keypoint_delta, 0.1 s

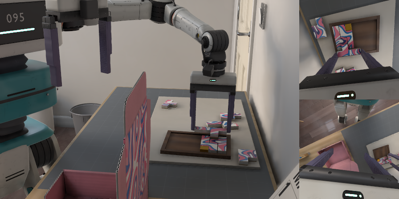R -148 210 806, 0 100 0, 64 0 77, 128. L 182 442 1058, 0 100 0, -98 0 19, 94. Base. Camera 491, 0 32 95, 100 0 0

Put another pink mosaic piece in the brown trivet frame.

L500502501505500498495500502 B500500500
